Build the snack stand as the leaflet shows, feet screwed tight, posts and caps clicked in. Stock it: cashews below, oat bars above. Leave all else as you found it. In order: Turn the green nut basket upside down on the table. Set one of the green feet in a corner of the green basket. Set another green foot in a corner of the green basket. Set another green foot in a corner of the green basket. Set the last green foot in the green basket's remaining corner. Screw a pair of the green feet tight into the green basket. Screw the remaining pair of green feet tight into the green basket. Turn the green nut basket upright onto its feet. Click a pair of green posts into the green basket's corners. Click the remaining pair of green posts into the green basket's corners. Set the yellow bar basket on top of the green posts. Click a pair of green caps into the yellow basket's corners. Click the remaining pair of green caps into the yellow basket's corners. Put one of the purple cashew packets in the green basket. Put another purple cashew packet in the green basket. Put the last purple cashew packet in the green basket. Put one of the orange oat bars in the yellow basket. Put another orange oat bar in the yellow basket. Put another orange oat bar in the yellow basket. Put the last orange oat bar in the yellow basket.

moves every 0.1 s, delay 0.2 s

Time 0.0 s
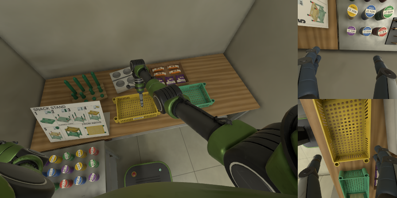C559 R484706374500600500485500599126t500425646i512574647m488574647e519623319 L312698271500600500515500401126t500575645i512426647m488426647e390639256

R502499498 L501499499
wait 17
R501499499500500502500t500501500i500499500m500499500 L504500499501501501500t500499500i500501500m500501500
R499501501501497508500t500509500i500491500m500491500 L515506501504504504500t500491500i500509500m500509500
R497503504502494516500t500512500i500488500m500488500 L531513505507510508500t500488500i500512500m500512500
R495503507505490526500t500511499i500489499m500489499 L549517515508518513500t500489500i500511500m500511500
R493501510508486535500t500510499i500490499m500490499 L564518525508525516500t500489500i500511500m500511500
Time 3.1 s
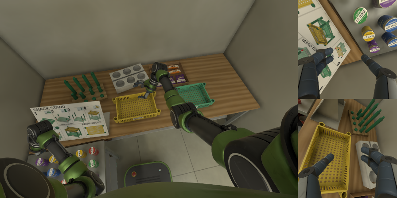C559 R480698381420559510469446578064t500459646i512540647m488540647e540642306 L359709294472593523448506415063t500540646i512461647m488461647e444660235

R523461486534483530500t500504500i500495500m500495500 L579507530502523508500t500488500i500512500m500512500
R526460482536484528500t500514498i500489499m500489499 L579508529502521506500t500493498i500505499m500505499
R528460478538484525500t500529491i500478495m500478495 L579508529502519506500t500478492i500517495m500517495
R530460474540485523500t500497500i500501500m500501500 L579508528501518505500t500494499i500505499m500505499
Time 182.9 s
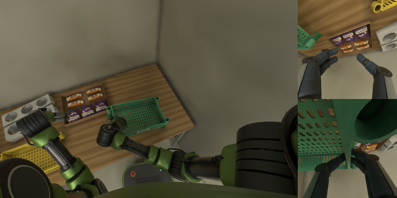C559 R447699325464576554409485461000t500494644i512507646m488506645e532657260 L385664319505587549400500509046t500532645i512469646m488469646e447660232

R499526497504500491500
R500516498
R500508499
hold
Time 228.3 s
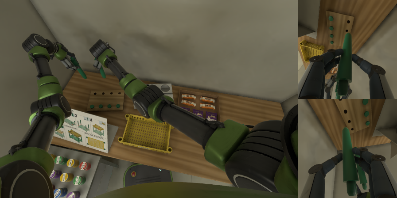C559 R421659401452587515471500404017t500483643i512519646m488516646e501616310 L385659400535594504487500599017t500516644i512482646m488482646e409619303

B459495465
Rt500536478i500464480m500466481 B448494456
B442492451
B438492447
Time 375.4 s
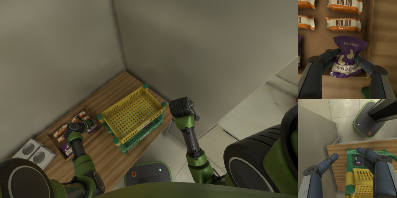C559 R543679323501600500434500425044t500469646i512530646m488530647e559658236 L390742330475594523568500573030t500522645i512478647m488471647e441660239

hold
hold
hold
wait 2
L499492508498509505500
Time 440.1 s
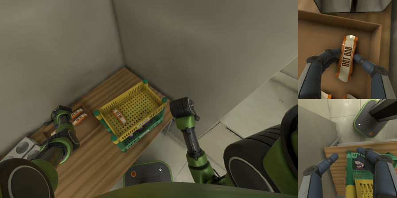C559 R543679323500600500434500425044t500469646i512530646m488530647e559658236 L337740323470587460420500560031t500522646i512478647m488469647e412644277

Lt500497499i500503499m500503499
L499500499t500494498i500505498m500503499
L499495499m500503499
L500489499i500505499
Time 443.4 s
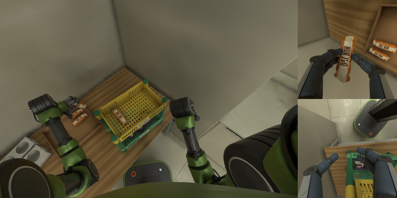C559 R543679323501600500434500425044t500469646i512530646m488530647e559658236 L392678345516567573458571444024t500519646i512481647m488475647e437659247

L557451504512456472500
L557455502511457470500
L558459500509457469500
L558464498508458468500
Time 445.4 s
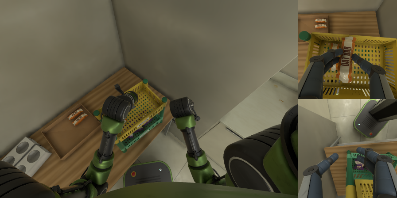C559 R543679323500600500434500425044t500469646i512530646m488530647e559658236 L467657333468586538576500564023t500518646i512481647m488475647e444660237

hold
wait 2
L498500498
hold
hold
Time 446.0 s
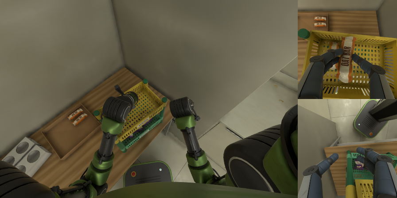C559 R543679323500600500434500425044t500469646i512530646m488530647e559658236 L467657333468587538576500565023t500518646i512481647m488475647e444660237

hold
hold
hold
hold
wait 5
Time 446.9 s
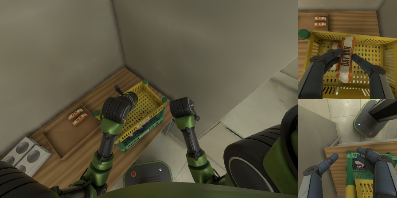C559 R543679323500600500434500425044t500469646i512530646m488530647e559658236 L467657333468587538576500565023t500518646i512481647m488475647e443660236

hold
hold
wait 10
L500510498
L501521498
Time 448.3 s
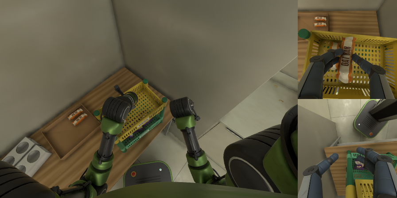C559 R543679323500600500434500425044t500469646i512530646m488530647e559658236 L467657333468587538576500565023t500518645i512481647m488475647e443660236

L501534498
L501541498500500500500
L500541498
L500536498
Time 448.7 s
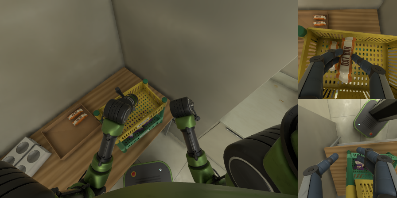C559 R543679323500600500434500425044t500469646i512530646m488530647e559658236 L467664333468587538576500565023t500518645i512481647m488475647e441660231

L500528499
L500521499
L500513499t500500499i500500499m500500499
Lt500507500i500494500m500498500
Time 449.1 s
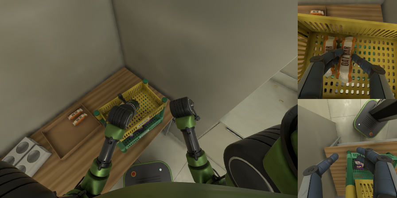C559 R543679323500600500434500425044t500469646i512530646m488530647e559658236 L467675333468587538576500565023t500518645i512481647m488475647e439659227

Lt500511500i500491499m500496500
Lt500510500i500491500m500495501
Li500494500m500495501
Lt500502500m500495501
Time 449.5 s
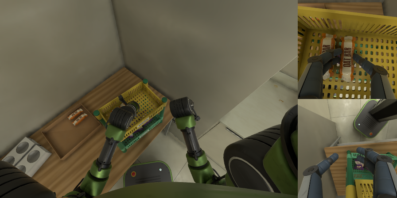C559 R543679323500600500434500425044t500469646i512530646m488530647e558658236 L467678333468587538576500565035t500526645i512475647m488475646e439659226

Li500499500m500495501
L500498499
L500488499m500496500
L500476499500500500500
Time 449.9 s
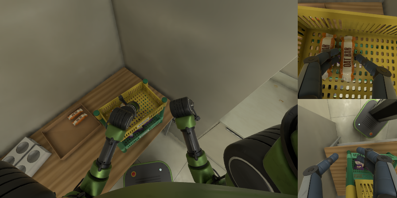C559 R543679323500600500434500425044t500469646i512530646m488530647e559658236 L467678333468587538576500565042t500530645i512471647m488471647e439659226

L499461499500500501500m500499500
L498451500500502503500t500505500i500496500m500497500
L491451502499511510500t500512500i500489500m500491500
L482457504498521519500
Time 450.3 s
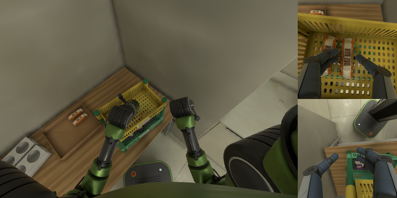C559 R543679323500600500434500425044t500469646i512530646m488530647e559658236 L467670333467587538576501565044t500530645i512471647m488468647e441659230

L472466508497531527500t500507500
L464474512497537533500
L457479516497540535500
L453484518497542536500i500499500
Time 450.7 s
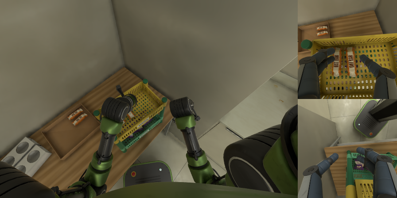C559 R543679323500600500434500425044t500469646i512530646m488530647e558658236 L461657335459580545587519545064t500541645i512461647m488460647e444660237

L451488520497543536500
L450492521497544536500
L451497522497544535500
L451502521496544535500
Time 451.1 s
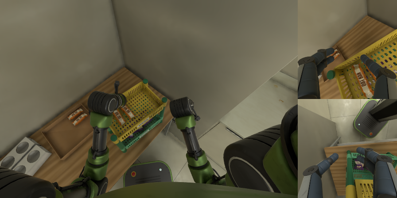C559 R543679323500600500434500425044t500469646i512530646m488530647e559658236 L445651341455565562584555503065t500541646i512460647m488460647e444660240

L452507520495545534500
L453510519494545533500
L455515517493546532500
L457519515492546532500
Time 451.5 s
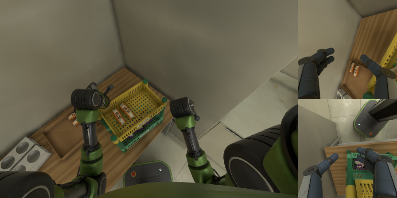C559 R543679323500600500434500425044t500469646i512530646m488530647e559658236 L430652349468553579549580466065t500541646i512460647m488460647e443659242

L458524511491546531500
L460527509490546531500
L461532505488546530500
L463536503487546530500
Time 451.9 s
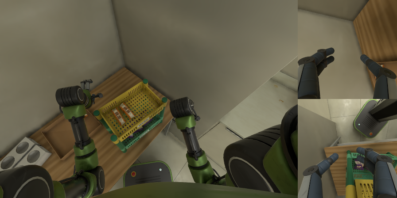C559 R543679323500600500434500425044t500469646i512530646m488530647e559658236 L416658354492553584497584446065t500541646i512460647m488460647e440659246

L465540499486546529500
L466543495485547528500
L467545491484547528500
L467547488483547527500
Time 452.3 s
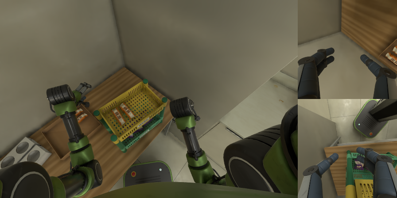C559 R543679323500600500434500425044t500469646i512530646m488530647e559658236 L405670355514566574444567451065t500541646i512460647m488460647e437658251

L467549486482546527500
L467551483482546526500
L467551482482546526500
L466551480482547525500
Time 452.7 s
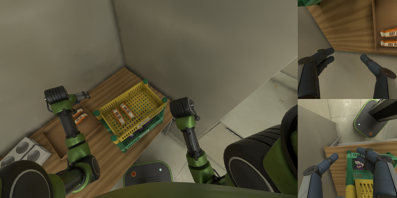C559 R543679323500600500434500425044t500469646i512530646m488530647e559658236 L394686351525584549410539480065t500541646i512460647m488460647e434657254

L464549480482547525500
L462548482483547524500
L463546486485544523500
L466544489488539520500
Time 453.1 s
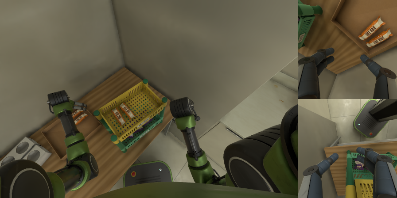C559 R543679323500600500434500425044t500469646i512530646m488530647e559658236 L383703345518597518404513525065t500542646i512460647m488460647e432657256

L476539493492527514500
L487532495496515508500
L495521497
hold
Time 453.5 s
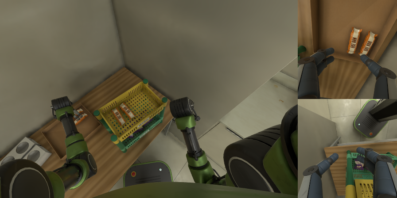C559 R543679323501600500434500425044t500469646i512530646m488530647e559658236 L373717341502600501420502560065t500542646i512460647m488460647e431656257

hold
hold
L501500499500500500500
hold
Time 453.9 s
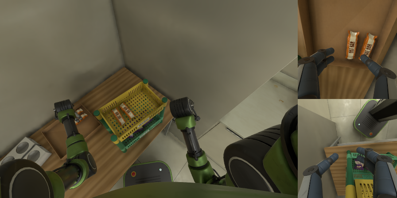C559 R543679323501600500434500425044t500469646i512530646m488530647e559658236 L372721341500600500422500562065t500542646i512460647m488460647e431656257

L501504499t500508500i500492500m500492500
L502511498500501500500
L503521497t500506500
L504531496500502500500
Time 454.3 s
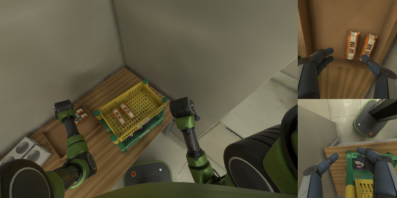C559 R543679323501600500434500425044t500469646i512530646m488530647e559658236 L372722341500600500422500563076t500547646i512455647m488454647e431656257

L504536497
L503538497
L502534498
L501528498
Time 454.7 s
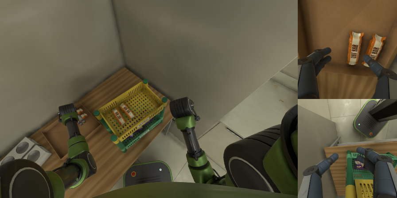C559 R543679323501600500434500425044t500469646i512530646m488530647e559658236 L373733340501600500423501564080t500549646i512452647m488452647e430656257

L501519499
hold
hold
hold
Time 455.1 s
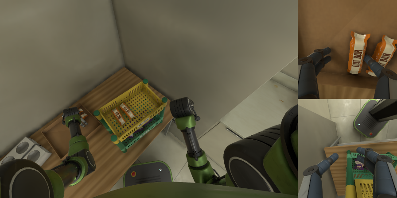C559 R543679323501600500434500425044t500469646i512530646m488530647e559658236 L373741340501600500423501564080t500549646i512452647m488452647e429656259

Lt500492500i500508500m500508500
Lt500488500i500512500m500512500
L500500499t500488500i500512500m500512500
Lt500488500i500512500m500512500
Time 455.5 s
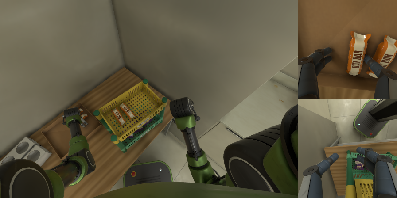C559 R543679323501600500434500425044t500469646i512530646m488530647e559658236 L373741340501600500423501564068t500543646i512458647m488458647e429656259

Lt500488500i500512500m500512500
Lt500488500i500512500m500512500
Lt500487500i500512500m500513500
Lt500487500i500512500m500513500
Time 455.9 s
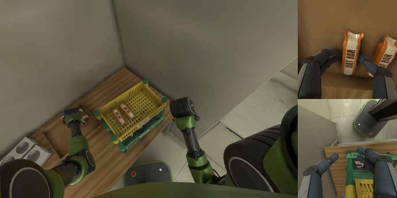C559 R543679323501600500434500425044t500469646i512530646m488530647e559658236 L373741340500600500423500564041t500530646i512472647m488472647e429655259

Lt500496499i500503499m500503499
Lt500495498i500504498m500504498
L501498498t500494498i500504498m500505498
L501492499i500505499m500505499
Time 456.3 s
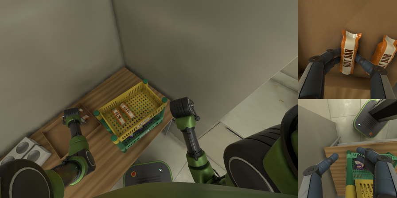C559 R543679323501600500434500425044t500469646i512530646m488530647e559658236 L373741340500600500423500564029t500524646i512479647m488478647e429656259

L501483499
L500474500
L501471499
L500473500
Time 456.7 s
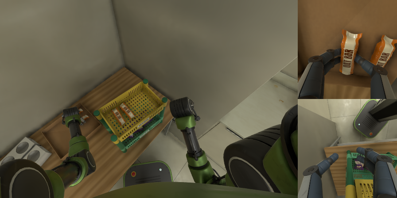C559 R543679323501600500434500425044t500469646i512530646m488530647e559658236 L373737339500600500423500564026t500522645i512480646m488479647e430656258

L500480499
hold
hold
hold
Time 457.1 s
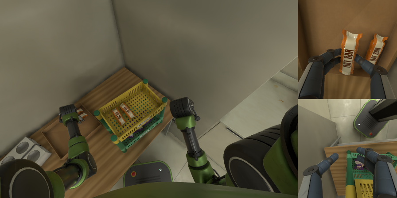C559 R543679323501600500434500425044t500469646i512530646m488530647e559658236 L373730340500600500423500564025t500522645i512480646m488480647e431656256

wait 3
L501498500500500501500
hold
hold
L501499500
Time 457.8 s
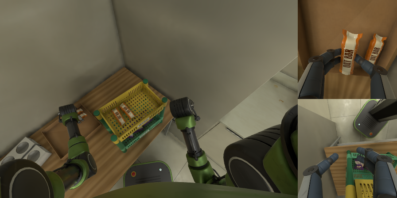C559 R543679323501600500434500425044t500469646i512530646m488530647e559658236 L373730340500600500423500564025t500522645i512480646m488480647e431657256

hold
hold
L505487506503493495500
L510473513507485489500
L518455522512475482500
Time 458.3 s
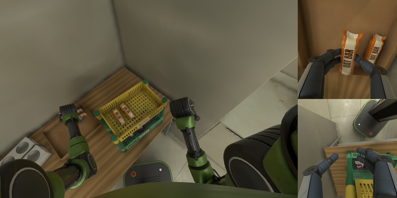C559 R543679323501600500434500425044t500469646i512530646m488530647e559658236 L373730340500600500423500564025t500522645i512480646m488480647e431656257

L525444528515468477500
L531437531516462474500
L535435531516459473500
L538436530516458472500
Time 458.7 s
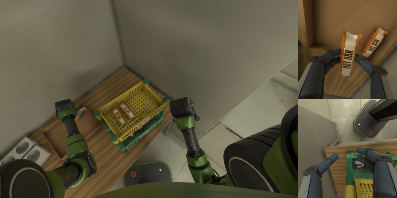C559 R543679323501600500434500425044t500469646i512530646m488530647e559658236 L379717347517597515409509541025t500522645i512480646m488480647e430656258

L541439528516457472500
L543442525516456472500
L544445522515456472500
L545448518514455472500
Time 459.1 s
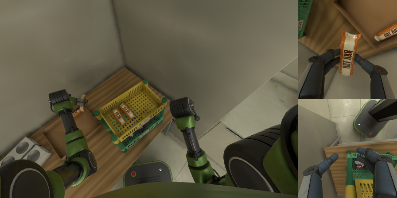C559 R543679323501600500434500425044t500469646i512530646m488530647e559658236 L392696358531584544406534501025t500522645i512480646m488480647e432656258

L546451515514455472500
L546454512513455472500
L546457509512455472500
L546460505511455472500
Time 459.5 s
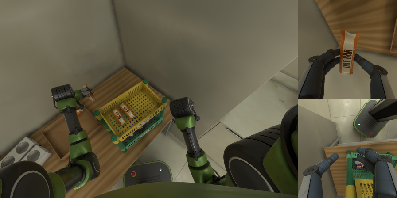C559 R543679323501600500434500425044t500469646i512530646m488530647e559658236 L406679365525566571429562467025t500522645i512480646m488480647e436657254

L546463502510455472500
L545466498508454471500
L545469495507454471500
L544472491506455470500
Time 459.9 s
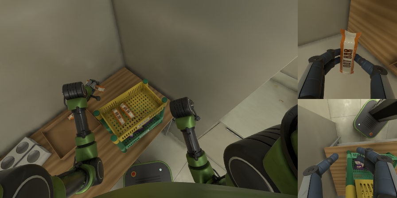C559 R543679323501600500434500425044t500469646i512530646m488530647e559658236 L420666368502552586473583451025t500522645i512480646m488480647e440658252

L543475488505455470500
L541478484504455469500
L540481482503455469500
L539484479501456468500
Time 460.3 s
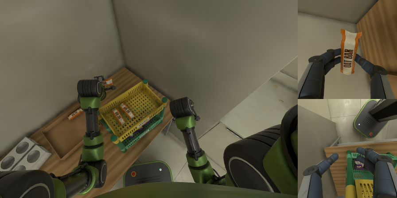C559 R543679323501600500434500425044t500469646i512530646m488530647e559658236 L434657366475549583526586457025t500522645i512480646m488480647e444658253

L538487476499456467500
L536490473497457467500
L535493472496457466500
L534496471494458466500
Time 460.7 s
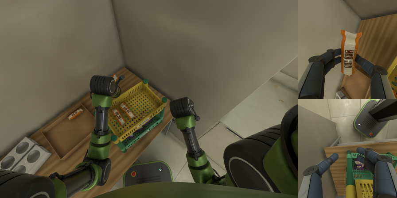C559 R543679323500600500434500425044t500469646i512530646m488530647e559658236 L446653359457560567569570482025t500522645i512480646m488480647e447657257

L534499471492459465500
L534502471489460464500
L534506473487461464500
L536509477484462464500
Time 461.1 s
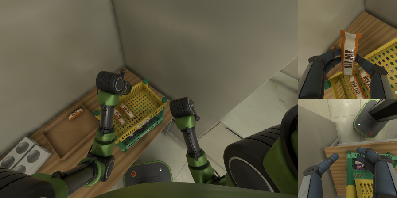C559 R543679323500600500434500425044t500469646i512530646m488530647e559658236 L457652350458580542591539517025t500522645i512480646m488480647e449656260

L537511481482464465500
L535512488482469468500
L530511493484475474500
L520507497489484483500
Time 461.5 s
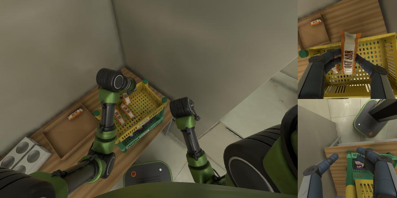C559 R543679323500600500434500425044t500469646i512530646m488530647e559658236 L469655343482597514586509551025t500522645i512480647m488480647e449656263

L511503498494492491500
hold
hold
hold
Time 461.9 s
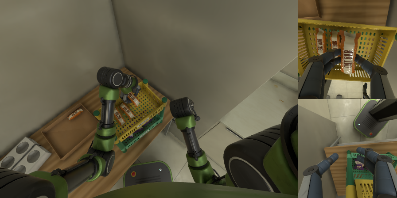C559 R543679323500600500434500425044t500469646i512530646m488530647e559658236 L476658341499600500576500565025t500522645i512480647m488480647e449655263

hold
hold
hold
L499500499
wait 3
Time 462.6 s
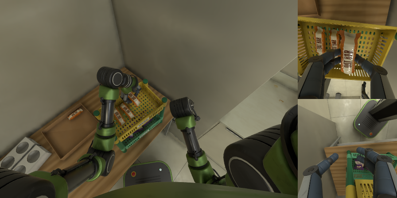C559 R543679323500600500434500425044t500469646i512530646m488530647e559658236 L476658341500600500576500565025t500522645i512480647m488480647e449655263

hold
hold
hold
hold
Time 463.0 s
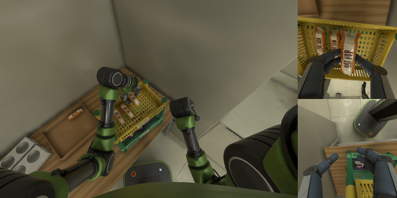C559 R543679323500600500434500425044t500469646i512530646m488530647e559658236 L476658341500600500576500565025t500522645i512480647m488480647e449655263

hold
hold
hold
hold
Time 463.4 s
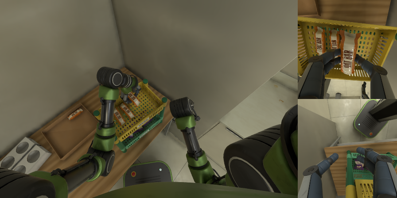C559 R543679323500600500434500425044t500469646i512530646m488530647e559658236 L476658341500600500576500565025t500522645i512480647m488480647e449655263

L499510498
L499522498
L498535498
L498542498
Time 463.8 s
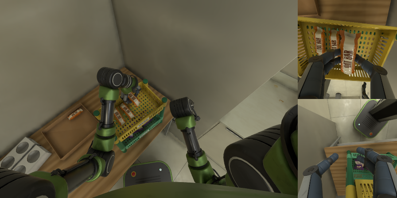C559 R543679323500600500434500425044t500469646i512530646m488530647e559658236 L476661341500600500576500565024t500522645i512480647m488480647e449656262

L499541498
L499537498
L500529499
L500521499
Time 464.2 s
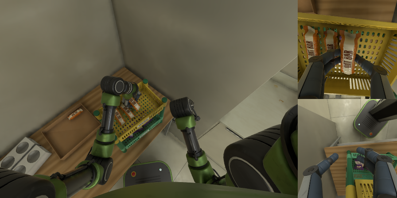C559 R543679323500600500434500425044t500469646i512530646m488530647e559658236 L476674341500600500576500565024t500522645i512480647m488480647e447658255

L500513499t500499500i500500499m500499500
Lt500504500i500495500m500494500
Lt500508500i500491500m500491500
Lt500507500i500491501m500491500
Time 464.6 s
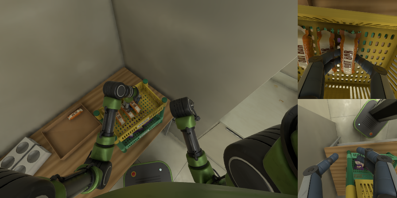C559 R543679323500600500434500425044t500469646i512530646m488530647e559658236 L476679341500600500576500565027t500523646i512479646m488479647e447658253

Li500492500m500492500
Li500494500m500494500
hold
L499498498
